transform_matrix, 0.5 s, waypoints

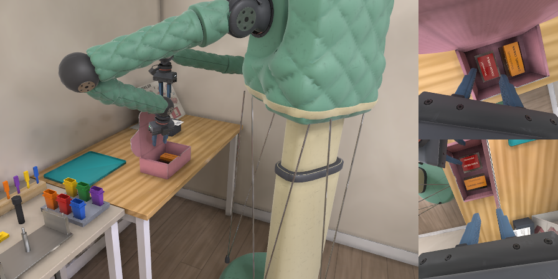R 585 305 344, 1 1 -100, 81 58 1, 31. L 451 394 160, 32 -1 -95, 10 -99 4, 46. Base. Camera -906 920 798, 79 -47 -39, -50 -87 3
right matrix: -0.582 0.813 0.008 0.585 0.813 0.582 0.009 0.305 0.002 0.012 -1.000 0.344; gripper: 0.031
left matrix: 0.941 0.097 0.325 0.451 0.104 -0.995 -0.005 0.394 0.323 0.039 -0.946 0.160; gripper: 0.046
base: 0.000 0.000 0.000

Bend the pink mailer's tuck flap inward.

right matrix: -0.581 0.813 0.036 0.554 0.814 0.580 0.034 0.392 0.007 0.049 -0.999 0.314; gripper: 0.027
left matrix: 0.904 -0.253 0.345 0.433 -0.219 -0.966 -0.137 0.462 0.368 0.048 -0.929 0.210; gripper: 0.038
